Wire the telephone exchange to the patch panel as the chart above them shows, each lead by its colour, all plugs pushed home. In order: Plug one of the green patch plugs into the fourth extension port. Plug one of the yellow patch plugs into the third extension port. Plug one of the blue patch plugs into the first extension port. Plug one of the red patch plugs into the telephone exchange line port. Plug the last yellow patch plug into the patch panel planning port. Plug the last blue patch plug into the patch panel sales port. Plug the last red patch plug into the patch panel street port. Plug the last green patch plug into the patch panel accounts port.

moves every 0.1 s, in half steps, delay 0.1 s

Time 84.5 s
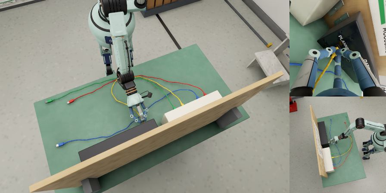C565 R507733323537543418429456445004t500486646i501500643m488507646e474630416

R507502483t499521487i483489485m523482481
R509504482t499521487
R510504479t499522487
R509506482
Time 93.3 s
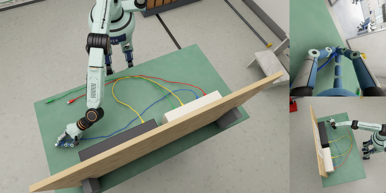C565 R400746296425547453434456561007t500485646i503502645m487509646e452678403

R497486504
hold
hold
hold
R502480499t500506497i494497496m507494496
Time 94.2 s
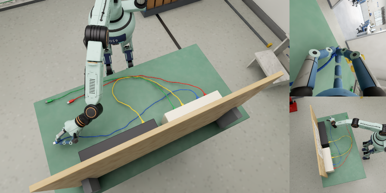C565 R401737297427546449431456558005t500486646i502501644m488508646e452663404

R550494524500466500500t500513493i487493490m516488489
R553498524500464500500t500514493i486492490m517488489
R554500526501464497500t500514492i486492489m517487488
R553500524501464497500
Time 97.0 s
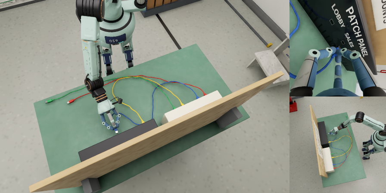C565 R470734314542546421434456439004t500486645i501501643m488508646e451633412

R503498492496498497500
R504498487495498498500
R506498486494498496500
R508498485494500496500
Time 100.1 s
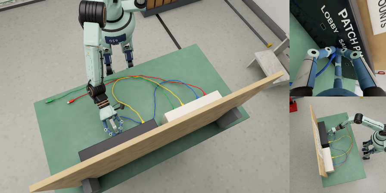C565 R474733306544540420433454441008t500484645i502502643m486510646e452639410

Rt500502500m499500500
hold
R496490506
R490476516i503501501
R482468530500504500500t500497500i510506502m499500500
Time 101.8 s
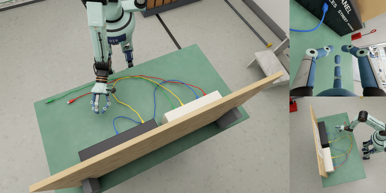C565 R447729336489543411410457491024t500480647i517510647m482510647e457620420

R454508546502538499500
R453510544502538499500
R455510543503538501500
R453510544503538501500
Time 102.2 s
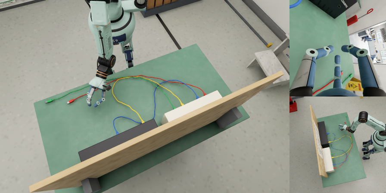C565 R436731346465544417411457515025t500480647i517510647m482510647e460619421

R453510544502538499500
R455512543502538499500
R457510543503538501500
R458512540503536501500
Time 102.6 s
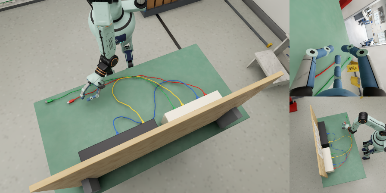C565 R426733357444546431418457538025t500480647i517510647m482510647e462619421

R458516533502532499500
R460522523502526499500
R464532509500518500500
R473536500501510502500
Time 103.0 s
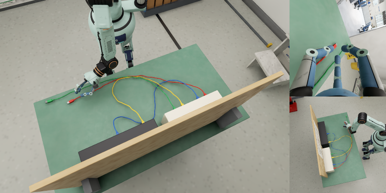C565 R416736365430547446429457555025t500480647i517510647m482510647e461622419

R482530496
R489520497500502500500
R496508497
hold
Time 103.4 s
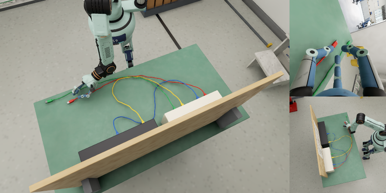C565 R411743365427547450432456559025t500480647i517510647m482510647e459628415

hold
R492506493
R481512485
R475516482
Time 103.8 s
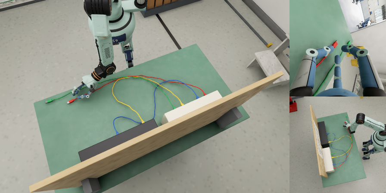C565 R411743364427547450432456559025t500480647i517510647m482510647e459629415

R476514483502502499500
R481514485
R483516489
R486516491
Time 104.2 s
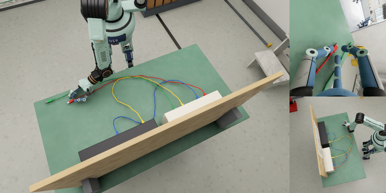C565 R406747361427547451432456559025t500480647i517510647m482510647e455633413

R492516493
R495514496
R496510497
hold
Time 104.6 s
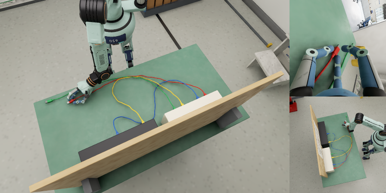C565 R403750359427547451432456559024t500480647i517510647m482510647e454636411

Rt500499500
Rt500504500i495498500m504496500
hold
Rt500504501i495497500m504496500
Ri495497500
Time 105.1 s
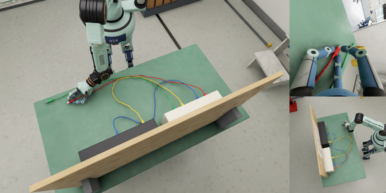C565 R403750359427547451432456559017t500483646i515509647m486509647e454636411

Rt500499500i495497500m500499500
Ri495497499
Ri495497499
Ri495497500
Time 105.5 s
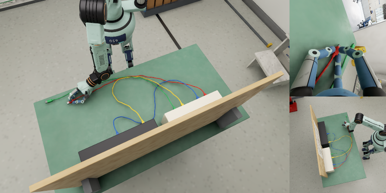C565 R403750359427547451432456559012t500484647i509505647m487509647e453636411

hold
Rt500503499i498499498m505496498
Rt500506498i495497496m508494496
hold
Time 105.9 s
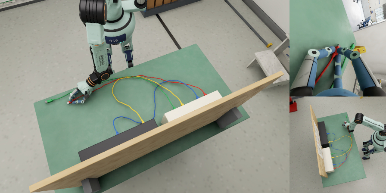C565 R403750359427547451432456559009t500484646i505503647m487509647e453636411

Rt500504499i498499499m505496498
R500496500i499499499m505495497
R500490500
R499482498t500504498
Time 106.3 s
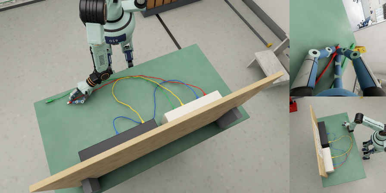C565 R403750359427547451432456559007t500485647i504502645m488509647e454636411

R500476500
R500476500
R500480500
R499486498
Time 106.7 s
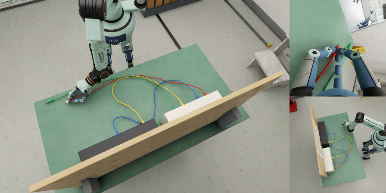C565 R403746359427547451432456559007t500484647i504502645m489508647e454632413

Rt500505498i499500500m504495498
R500500500
hold
R500498500t500506497i498499499m506493496
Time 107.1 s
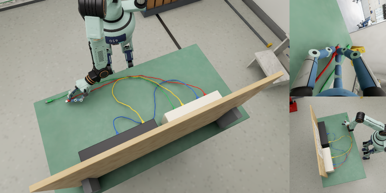C565 R403744359427547451432456559007t500485647i504502645m488509647e454631414

R502482499t500509495i494496496m511491493
R504462494500498500500t500512494i491494494m514489491
R514452479500490500500
R525450460500482500500
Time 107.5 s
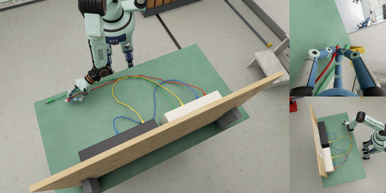C565 R404740358427547451432456559005t500486646i503502645m489508647e454627416

R537458441500476500500i492496495
R546468427499470498500m513488491
R549470421499466498500t500512494
R549470421499466498500t500514493i490494493m516487489
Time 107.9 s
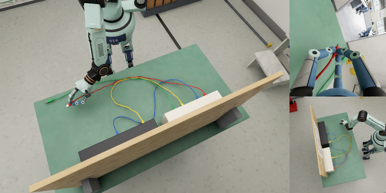C565 R411731346437547439423456546005t500486646i503502645m489508647e455621419

R550472422499464498500t500516492i488493492m518485487
R550476427497464499500t500516491i487493491m518485486
R547480433497464499500
R546484440499464498500
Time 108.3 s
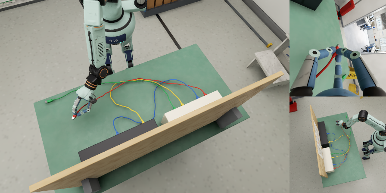C565 R422725328455547424413457525004t500486646i503501645m489508646e455620420

R541488449499464498500
R539494457499462498500
R537502467499462498500
R536508475499462498500
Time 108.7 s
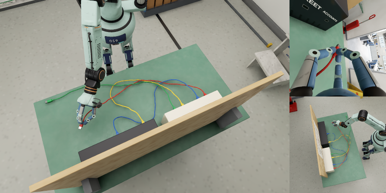C565 R432722316477547415410457501004t500486646i503501644m490508646e453621419

R533512485499464498500i488493492m518484486
R529516494499464498500
R526524502499464498500
R526528507501464497500
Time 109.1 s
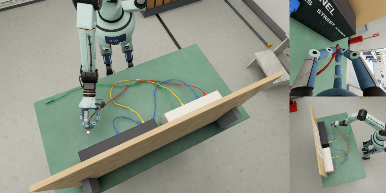C565 R440724312500546411412457477004t500486646i503501645m490508646e449624418

R527526509501464497500
R522526509499466498500
R522524504499470498500t500516491i489494492m518483486
R522522500501474497500
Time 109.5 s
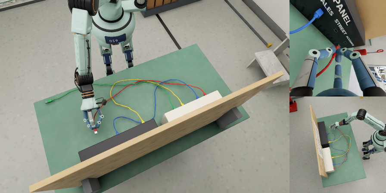C565 R446729313523546414421458456004t500486646i503501645m490508646e444629415

R522516486501482497500t500514492i492496495m515485488
R523514475499488498500t500512494i495497497m512486491
R519510472500492500500
R513506477
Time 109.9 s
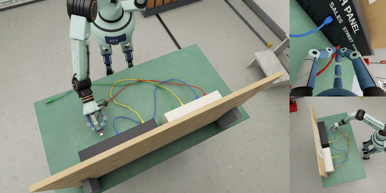C565 R451733310536545418428458445004t500486646i503501645m489508646e442635412

R506502490
hold
hold
hold
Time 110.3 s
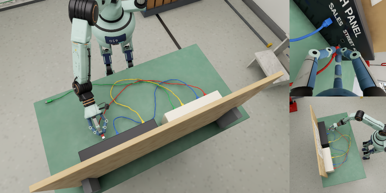C565 R453734307537546419428458444005t500486646i503501645m489508646e443637411

R503500492499502498500
R506498486497504495500
R509498482
R507500483496502497500
